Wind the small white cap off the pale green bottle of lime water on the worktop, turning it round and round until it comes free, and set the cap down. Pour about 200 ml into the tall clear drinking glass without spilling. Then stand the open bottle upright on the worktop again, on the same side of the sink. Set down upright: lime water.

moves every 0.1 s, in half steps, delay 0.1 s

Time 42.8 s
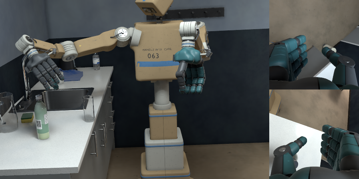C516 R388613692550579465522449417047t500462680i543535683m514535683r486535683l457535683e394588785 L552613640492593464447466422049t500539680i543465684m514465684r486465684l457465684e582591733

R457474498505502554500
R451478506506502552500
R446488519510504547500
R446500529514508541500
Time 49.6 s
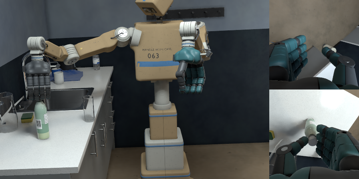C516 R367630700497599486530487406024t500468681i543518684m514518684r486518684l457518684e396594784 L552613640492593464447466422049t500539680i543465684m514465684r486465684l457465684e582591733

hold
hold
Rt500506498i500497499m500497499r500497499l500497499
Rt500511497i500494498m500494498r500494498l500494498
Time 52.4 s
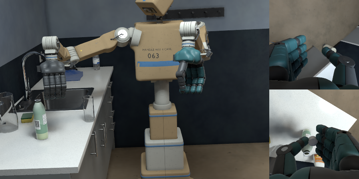C516 R389635701501599485542486410021t500469680i543516683m514516683r486516683l457516683e395601790 L553613639492593464447466422049t500539680i543465684m514465684r486465684l457465684e582591733

R532582531506498495500
R528584536505500496500
R530584537505500496500
R531584536507504500500
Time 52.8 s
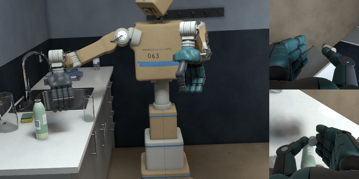C516 R395654708503599489542489410021t500469680i543516683m514516683r486516683l457516683e395610797 L552613640492593464447466422049t500539680i543465684m514465684r486465684l457465684e582591733

R529582532508506503500
R528580523508506503500
R522576517508506503500
R516566512505504504500
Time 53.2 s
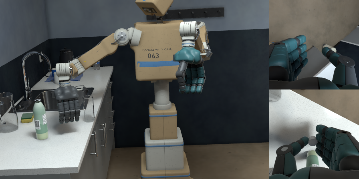C516 R400673713500600495538495408021t500469680i543516683m514516683r486516683l457516683e401623799 L553613640492593464447466422049t500539680i543465684m514465684r486465684l457465684e582591733

R510552510503502502500
R505532506
R502516504
hold
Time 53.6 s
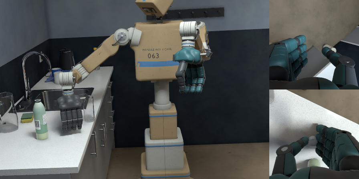C516 R401682713499600496537497407021t500469680i543516683m514516683r486516683l457516683e405628799 L552613640492593464447466422049t500539680i543465684m514465684r486465684l457465684e582591733

hold
hold
hold
hold
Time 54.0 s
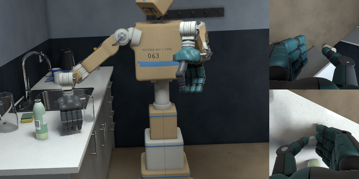C516 R401682713499600496537497407021t500469680i543516683m514516683r486516683l457516683e405628799 L552613640492593464447466422049t500539680i543465684m514465684r486465684l457465684e582591733

hold
R502494501
hold
hold
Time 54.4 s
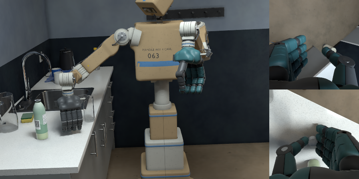C516 R401682713499600496537497407021t500469680i543516683m514516683r486516683l457516683e405628799 L552613640492593464447466422049t500539680i543465684m514465684r486465684l457465684e582591733

hold
R502498504
R502502504
R502506504
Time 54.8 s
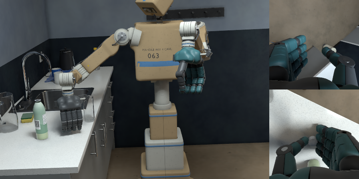C516 R401682713499600496537497407021t500469680i543516683m514516683r486516683l457516683e405629799 L552613640492593464447466422049t500539680i543465684m514465684r486465684l457465684e582591733

R503506502
R502506501
R502504501
R500504503
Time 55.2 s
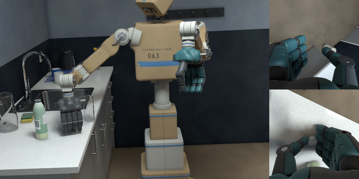C516 R401685713499600496537497407021t500469680i543516683m514516683r486516683l457516683e406630799 L552613640492593464447466422049t500539680i543465684m514465684r486465684l457465684e582591733

R502506504
R502506504
R503496502
L502498504
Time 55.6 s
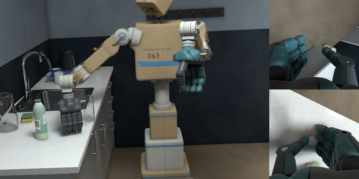C516 R401685713499600497537497407021t500470680i543517683m514517683r486517683l457517683e406630799 L553613640492593464447466422049t500539680i543465684m514465684r486465684l457465684e582591733

hold
hold
hold
hold
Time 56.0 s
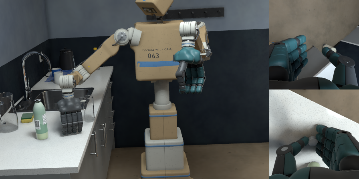C516 R401685713499600496537497407021t500470680i543517683m514517683r486517683l457517683e406630799 L552613640492593464447466422049t500539680i543465684m514465684r486465684l457465684e582591733

R502494504t500510498i500495499m500495499r500496499l500495499
R502492504t500503500i500499500m500499500r500499500l500499500
R502492501t500499500i500501500m500501500r500501500l500501500
R502490501t500499500i500501500m500501500r500501500l500501500
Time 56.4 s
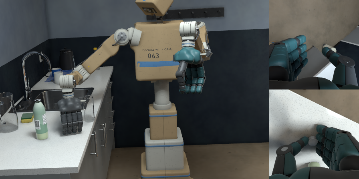C516 R401685713499600496537497407023t500469681i543518684m514518684r486518684l457518684e406630799 L552613640492593464447466422049t500539680i543465684m514465684r486465684l457465684e582591733

R502488501t500498499i500502499m500502499r500502499l500502499
R502486504t500498499i500502499m500502499r500503499l500502499
R502480504t500494500i500508500m500508500r500509500l500508500
R501472506501500498500t500487500i500516500m500516500r500519500l500516500
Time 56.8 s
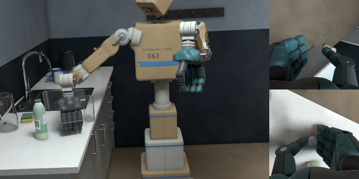C516 R401683713499600496537497407029t500466680i543521683m514521683r486521683l457521683e405629799 L552613640492593464447466422049t500539680i543465684m514465684r486465684l457465684e582591733

R499464512502498491500t500484500i500520500m500520500r500521500l500520500
R497462520500496483500t500481500i500521500m500521500r500521500l500521500
R494462531498494473500t500480500i500520500m500520500r500520500l500520500
R494462538496492465500t500479500i500520500m500520500r500520500l500520500
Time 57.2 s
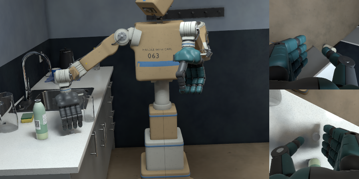C516 R401676717511599497540493409070t500449680i543544684m514544684r486544684l457544684e399621803 L552613640492593464447466422049t500539680i543465684m514465684r486465684l457465684e582591733

R493466542492496457500t500478500i500519500m500519500r500519500l500519500
R494470545492502451500t500482500i500516500m500516500r500516500l500516500
R492476547488510449500t500489500
R490482543487518450500t500496500
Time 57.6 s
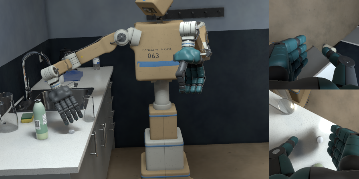C516 R400670725544590492534475409109t500430681i543564684m514564684r486564684l457564684e391609813 L552613640492593464447466422049t500539680i543465684m514465684r486465684l457465684e582591733

R485492544486528452500t500501500
R482500544488534453500
R476504542486540455500
R471504536488544456500
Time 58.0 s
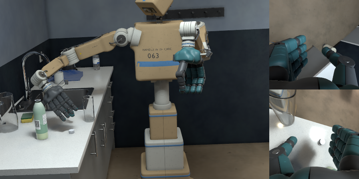C516 R396669733567568471501460408111t500430681i543566684m514566684r486566684l457566684e389605826 L552613640492593464447466422049t500539680i543465684m514465684r486465684l457465684e582591733

R466502529488546459500
R464500521487546460500
R458496513485548464500
R454490505484550465500
